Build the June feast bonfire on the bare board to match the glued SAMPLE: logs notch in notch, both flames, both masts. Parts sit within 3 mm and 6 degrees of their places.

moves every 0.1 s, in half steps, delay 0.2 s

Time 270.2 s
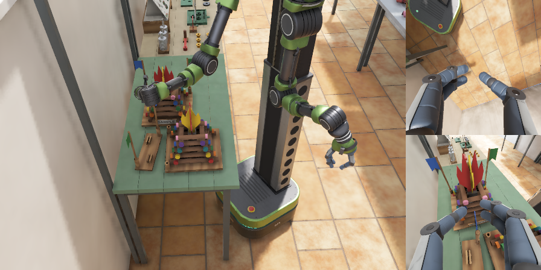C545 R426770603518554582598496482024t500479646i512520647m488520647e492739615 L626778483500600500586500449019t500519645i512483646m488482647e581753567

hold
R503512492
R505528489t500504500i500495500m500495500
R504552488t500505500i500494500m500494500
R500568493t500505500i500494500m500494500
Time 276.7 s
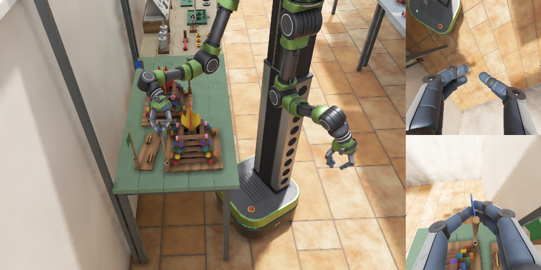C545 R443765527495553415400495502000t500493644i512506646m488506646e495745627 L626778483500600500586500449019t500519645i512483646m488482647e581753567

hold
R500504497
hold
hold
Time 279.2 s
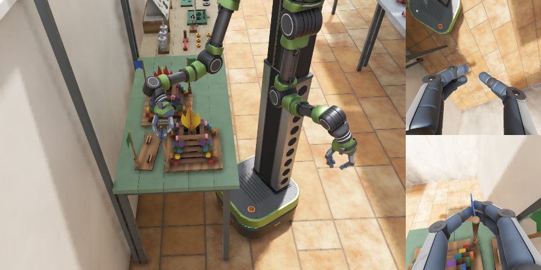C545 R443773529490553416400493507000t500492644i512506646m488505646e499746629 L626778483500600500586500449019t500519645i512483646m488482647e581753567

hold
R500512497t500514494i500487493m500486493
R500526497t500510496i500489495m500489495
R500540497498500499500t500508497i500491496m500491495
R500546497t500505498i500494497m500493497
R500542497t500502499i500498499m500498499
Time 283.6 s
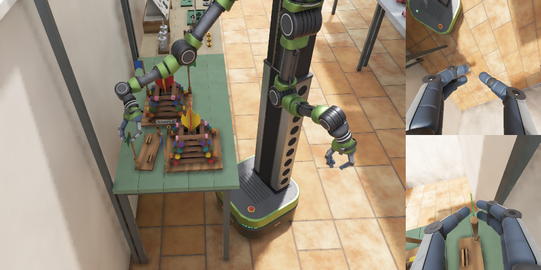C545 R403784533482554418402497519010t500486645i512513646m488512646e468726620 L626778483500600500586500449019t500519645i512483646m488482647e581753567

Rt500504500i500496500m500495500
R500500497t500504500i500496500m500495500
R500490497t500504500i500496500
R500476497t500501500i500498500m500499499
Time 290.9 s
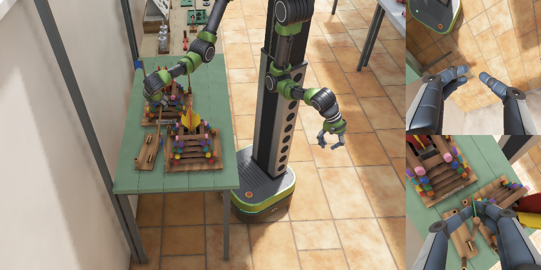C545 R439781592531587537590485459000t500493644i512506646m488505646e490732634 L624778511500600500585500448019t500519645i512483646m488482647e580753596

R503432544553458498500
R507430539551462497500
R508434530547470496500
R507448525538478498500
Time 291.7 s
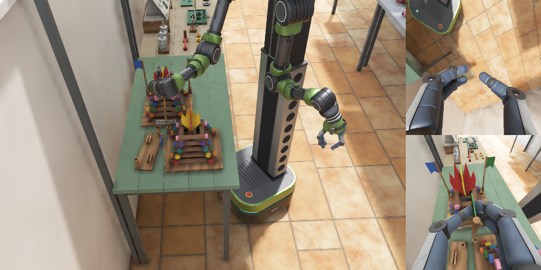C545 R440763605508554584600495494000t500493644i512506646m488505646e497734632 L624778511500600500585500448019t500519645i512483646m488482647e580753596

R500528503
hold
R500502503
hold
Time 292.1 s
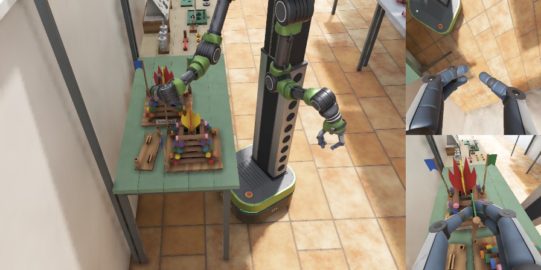C545 R440769605507552585600494495000t500493644i512506646m488505646e497734631 L624778511500600500585500448019t500519645i512483646m488482647e580753596

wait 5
R503498507
R503498510
hold
hold
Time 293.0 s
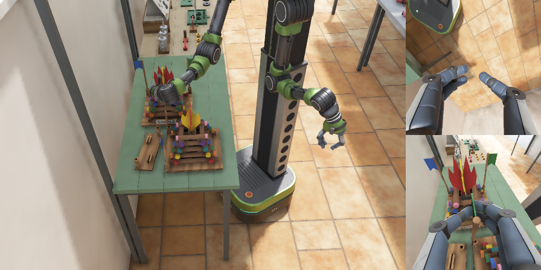C545 R440769605507552585600494495000t500493644i512506646m488505646e497734632 L624778511500600500585500448019t500519645i512483646m488482647e580753596

hold
hold
R499500502498500496500
R499504502496500495500
R497506500496500495500
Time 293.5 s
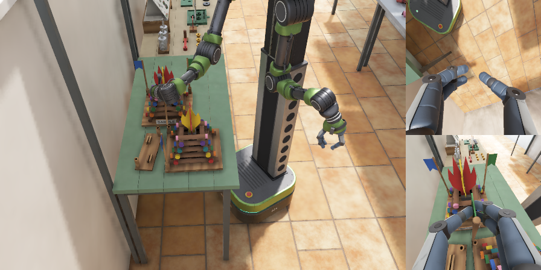C545 R440769606507552585600494495000t500493644i512506646m488505646e498735632 L624778511500600500585500448019t500519645i512483646m488482647e580753596

R499510502496500495500
hold
R500504503
hold
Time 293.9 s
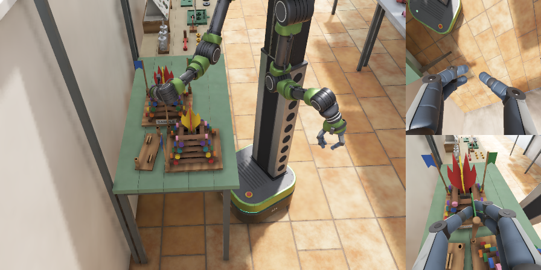C545 R440771605509554584599491495000t500493644i512506646m488505646e497734632 L624778511500600500585500448019t500519645i512483646m488482647e580753596

R500502503
R500504503
R500508503
R500510503
R500510503
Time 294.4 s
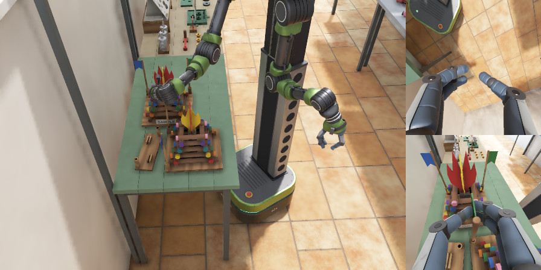C545 R440771605509554584599491495000t500493644i512506646m488505646e497734632 L624778511500600500585500448019t500519645i512483646m488482647e580753596

hold
R502502504
hold
hold
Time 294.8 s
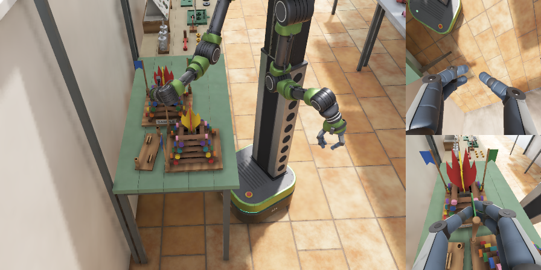C545 R440773605509554584599491495000t500493644i512506646m488505646e497734632 L624778511500600500585500448019t500519645i512483646m488482647e580753596

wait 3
R500512503503500500500t500513494i500487494m500485492
R502524501t500509496i500490495m500487493
R500538500504500501500t500507498i500492497m500489495
R500544500t500505499i500495498m500493497
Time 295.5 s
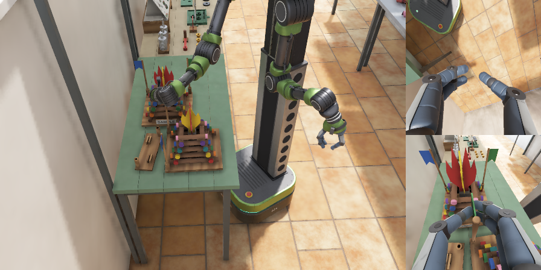C545 R440775605509553584599490495000t500492645i512506646m488505646e496734631 L624778511500600500585500448019t500519645i512483646m488482647e580753596

R502542501t500502499i500498499m500498499
R503532502500502500500t500500499i500501500m500501500
R500518503t500499499i500502500m500502500
Rt500498500i500503500m500503500
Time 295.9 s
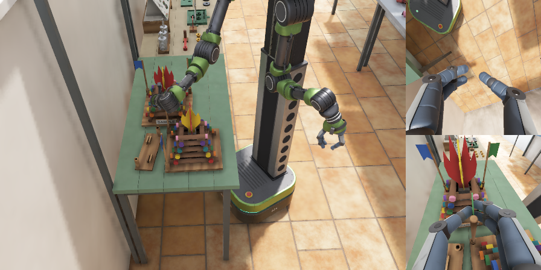C545 R440782605509551585599491495000t500491645i512507646m488506646e496732629 L624778511500600500585500448019t500519645i512483646m488482647e580753596

Rt500496500i500504500m500504500
R502496504t500491500i500508500m500511500
R500484503m500509500
R500470503i500506500m500507500
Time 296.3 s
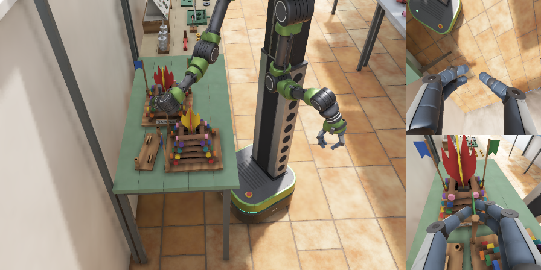C545 R440783605510552585599491494005t500488645i512511646m488509646e495731628 L624778511500600500585500448019t500519645i512483646m488482647e580753596

R500444503
R502420504
R502396501500498503500
R502386501501496506500
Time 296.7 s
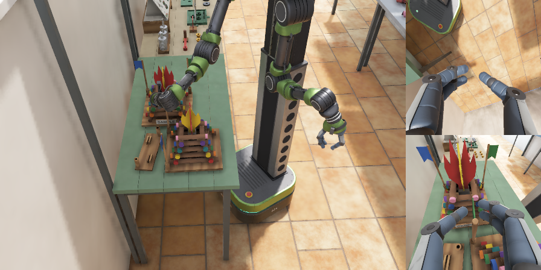C545 R440777605510552585599491494019t500481645i512517646m488517647e496732630 L624778511500600500585500448019t500519645i512483646m488482647e580753596

R501386498499492509500
R502398497499492509500
R501428496
R500458500502500501500
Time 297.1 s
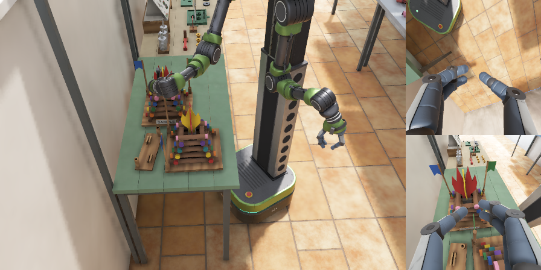C545 R440758604505553585600494497020t500481645i512518646m488518647e497734631 L624778511500600500585500448019t500519645i512483646m488482647e580753596

R499482502
hold
R500498503
hold
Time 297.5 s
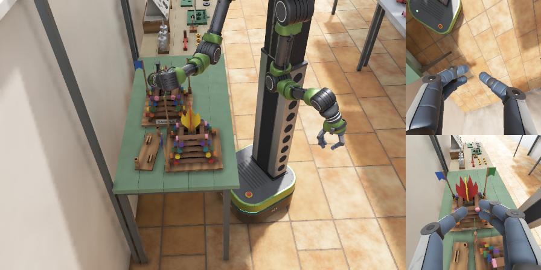C545 R440750604504553585600496498020t500481645i512518646m488518647e497734630 L624778511500600500585500448019t500519645i512483646m488482647e580753596

hold
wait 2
B500501500
B505508500
B512520500
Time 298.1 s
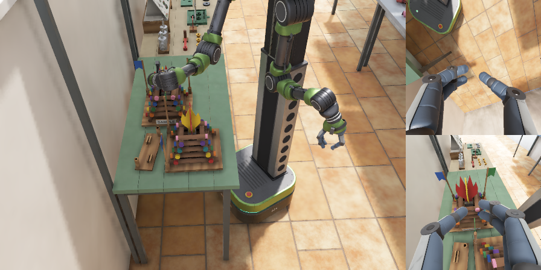C545 R440750603504553585600496498020t500481645i512518646m488518647e497733630 L624778511500600500585500448019t500519645i512483646m488482647e580753596

B520534501
B525543501
B526546501
B524542500
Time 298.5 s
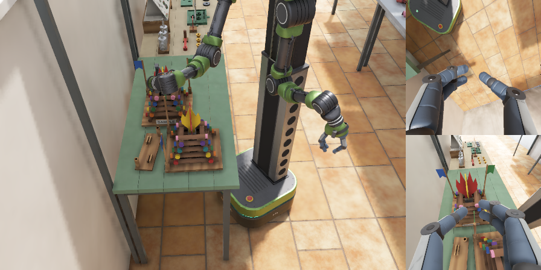C545 R440750594504553584600495498020t500481645i512518646m488518647e497733621 L624777502500600499585500448019t500519645i512483646m488482647e580753587

B518532501
B510517500
hold
hold
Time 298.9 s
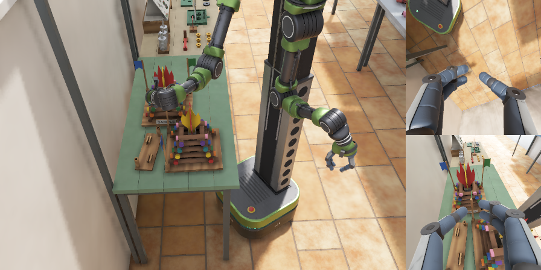C545 R441750571504552585600496498020t500481645i512518646m488518647e498733600 L626779480500600500586500448019t500519645i512483646m488482647e581753566

hold
hold
hold
hold
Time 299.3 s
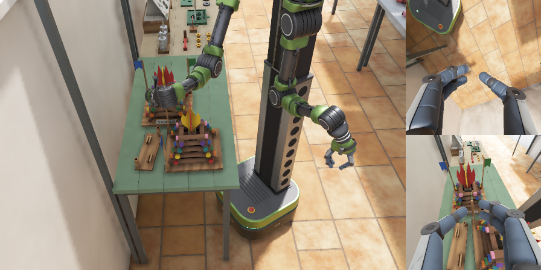C545 R441750575504553585600495498020t500481645i512518646m488518647e498733600 L625777483500600499585500448019t500519645i512483646m488482647e581753566

hold
hold
hold
hold
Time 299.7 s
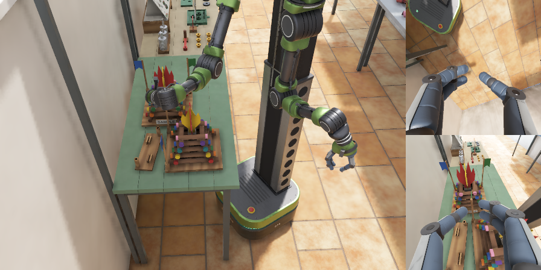C545 R441750573504553585600496498020t500481645i512518646m488518647e498733599 L626778481500600500585500448019t500519645i512483646m488482647e581753565

hold
hold
R501504481498500503500t500498500i500502500m500502500
R502506470491500506500
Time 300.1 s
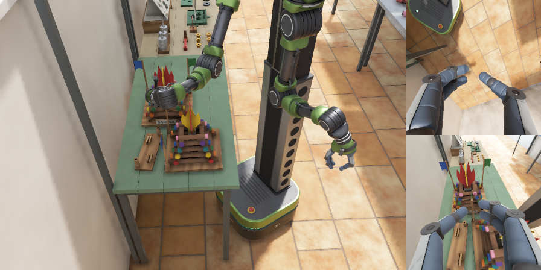C545 R441750574504553585600496498020t500481645i512518646m488518647e498733599 L625778481500600500585500448019t500519645i512483646m488482647e581753565

R502508452475504511500
R500510441455512515500
R499508443437520516500
R500508451425524513500
